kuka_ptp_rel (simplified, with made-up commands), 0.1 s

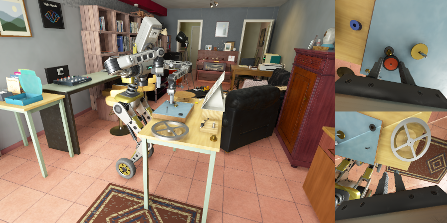R joints 125 70 -98 124 -66 103 22, 320 -270 295, 0 1 -100, 57 -82 0, 17. L joints 87 33 -106 132 -105 79 114, 276 87 70, 0 0 -100, 22 -98 0, 43. Torso joints 287. Base. Camera 837 -1321 581, -36 85 -37, 92 40 2

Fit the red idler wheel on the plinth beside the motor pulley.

R: PTP_REL {A1 -0.85, A2 0.15, A3 -0.22, A4 0.27, A5 -0.92, A6 -0.90, A7 0.12}
L: PTP_REL {A1 -0.51, A2 -0.08, A3 -0.52, A4 -0.33, A5 -0.85, A6 -0.28, A7 -0.01}
L: GRIP(32.0)
SET_torso({t1 4.5})
